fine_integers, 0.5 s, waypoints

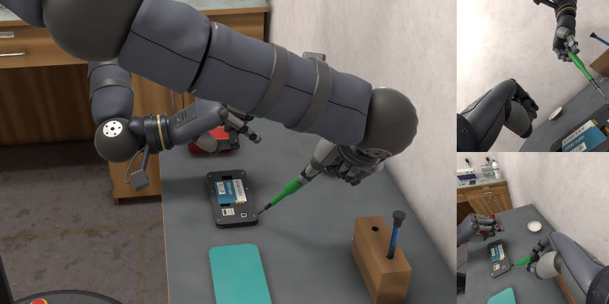R 574 -185 999, -53 20 -83, 53 84 -13, 2, tips 16 36 125, 16 62 125, 7 45 63, -10 43 56, -21 40 52. L 490 -36 961, 83 26 -49, -51 2 -86, 0, tips 21 -44 81, 17 -48 124, 6 -44 74, -10 -40 66, -23 -38 60. Base. Camera 509 -868 1489, -6 83 -56, 100 7 -1
57361,-18483,99855,-7490,-24316,-527,219,1550,3595,12450,1571,6158,12468,670,4469,6310,-977,4307,5640,-2086,3977,5200,49013,-3596,96114,-16187,14233,-6582,0,2113,-4398,8062,1718,-4793,12443,605,-4372,7411,-1019,-4041,6640,-2262,-3835,6011,0,0,0

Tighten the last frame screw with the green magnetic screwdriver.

54556,-16652,102369,-4726,-27883,-334,0,1643,4511,12120,1727,5245,12206,666,4477,6313,-999,4241,5570,-2033,3973,5239,49002,-3599,96122,-16183,14231,-6582,0,2108,-4390,8055,1682,-4777,12503,593,-4388,7480,-993,-4032,6613,-2261,-3835,6003,22,-8,-2
